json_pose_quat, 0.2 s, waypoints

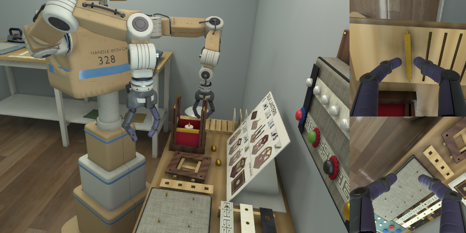R 480 -236 252, -1 0 -100, 29 96 0, 36, tips 0 -26 146, 0 26 146. L 310 346 55, -5 7 -100, 81 58 0, 19, tips 0 18 146, 0 -18 147. Base. Camera 1013 -745 668, -57 70 -43, 77 64 3
{"right": {"position": [0.480, -0.236, 0.252], "rotation": [0.003, -0.145, -0.989, 0.001], "gripper": 0.036, "thumb": [0.000, -0.026, 0.146], "index": [0.000, 0.026, 0.146]}, "left": {"position": [0.310, 0.346, 0.055], "rotation": [0.040, -0.457, -0.888, -0.020], "gripper": 0.019, "thumb": [0.000, 0.018, 0.146], "index": [0.000, -0.018, 0.147]}, "base": [0.000, 0.000, 0.000]}

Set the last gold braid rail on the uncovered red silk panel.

{"right": {"position": [0.480, -0.237, 0.252], "rotation": [0.003, -0.145, -0.989, 0.000], "gripper": 0.035, "thumb": [0.000, -0.027, 0.146]}, "left": {"position": [0.311, 0.346, 0.048]}, "base": [0.000, 0.000, -0.001]}
